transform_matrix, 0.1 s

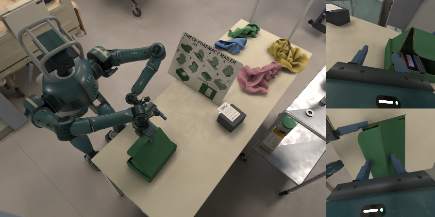R 531 33 167, 14 1 -99, 99 2 14, 56. L 510 165 101, 96 3 -29, 4 -100 4, 69. Base. Camera 903 -315 1248, -33 42 -85, 79 62 0
right matrix: -0.016 0.990 0.141 0.531 1.000 0.015 0.009 0.033 0.007 0.141 -0.990 0.167; gripper: 0.056
left matrix: 0.293 0.041 0.955 0.510 0.051 -0.998 0.028 0.165 0.955 0.040 -0.294 0.101; gripper: 0.069
base: 0.000 0.000 0.000

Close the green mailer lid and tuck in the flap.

right matrix: -0.014 0.990 0.142 0.532 1.000 0.013 0.009 0.033 0.007 0.142 -0.990 0.166
left matrix: 0.439 0.036 0.898 0.519 0.065 -0.998 0.008 0.180 0.896 0.055 -0.441 0.100; gripper: 0.104
